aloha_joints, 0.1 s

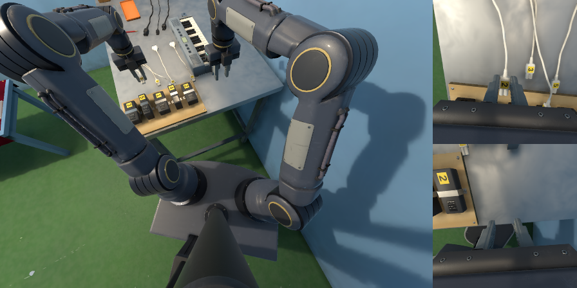R joints -40 48 -4 63 -13 82 6, 489 79 132, 0 0 -100, 56 -83 0, 34. L joints 19 25 -5 79 -17 69 18, 473 444 66, 0 0 -100, 59 -81 0, 19. Torso joints 383. Camera 28 12 570, 35 7 -93, 19 -98 0
[0.332, 0.441, -0.096, 1.376, -0.302, 1.196, 0.311, 0.17, -0.706, 0.844, -0.070, 1.091, -0.224, 1.424, 0.111, 0.31, 0.383]

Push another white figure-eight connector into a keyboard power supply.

[0.260, 0.476, -0.050, 1.379, -0.336, 1.200, 0.422, 0.00, -0.706, 0.844, -0.070, 1.095, -0.224, 1.419, 0.112, 0.31, 0.384]
